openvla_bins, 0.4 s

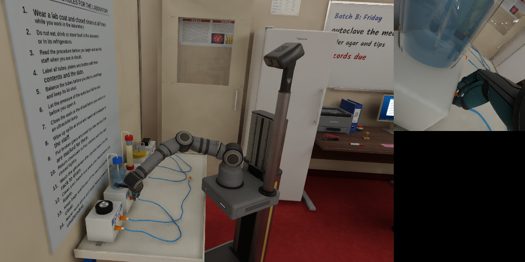R -312 337 1259, -23 88 42, 19 -38 91, 7, tips 11 30 105, 20 50 106, 5 49 106. Base. Camera 813, 5 -94 -34

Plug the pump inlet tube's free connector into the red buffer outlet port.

131 128 130 128 128 128 96 126 100 135 130 148 131 128 147 132 129 128 128
